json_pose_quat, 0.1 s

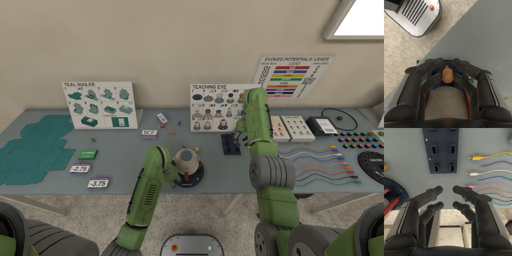R 551 -254 147, -15 0 -99, 1 -100 0, 18, tips 19 -17 147, 18 17 147, -18 17 146, -18 -17 146. L 390 98 63, 9 -8 -99, 70 71 0, 15, tips 18 16 146, 18 -16 147, -18 -17 147, -18 17 147. Base. Head 0 50. Camera 110 0 783, 64 0 -77, 0 -100 0
{"right": {"position": [0.551, -0.254, 0.147], "rotation": [0.002, 0.997, 0.003, -0.077], "gripper": 0.018, "thumb": [0.019, -0.017, 0.147], "index": [0.018, 0.017, 0.147], "middle": [-0.018, 0.017, 0.146], "ring": [-0.018, -0.017, 0.146]}, "left": {"position": [0.390, 0.098, 0.063], "rotation": [0.055, 0.380, 0.923, -0.021], "gripper": 0.015, "thumb": [0.018, 0.016, 0.146], "index": [0.018, -0.016, 0.147], "middle": [-0.018, -0.017, 0.147], "ring": [-0.018, 0.017, 0.147]}, "base": [0.000, 0.000, 0.000], "head": [0.001, 0.873]}

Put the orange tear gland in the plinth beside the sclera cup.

{"right": {"middle": [-0.018, 0.018, 0.146], "ring": [-0.018, -0.018, 0.146]}, "left": {"position": [0.394, 0.093, 0.060], "rotation": [0.056, 0.380, 0.923, -0.023], "gripper": 0.016, "middle": [-0.018, 0.001, 0.140], "ring": [-0.018, -0.001, 0.140]}, "head": [-0.002, 0.873]}
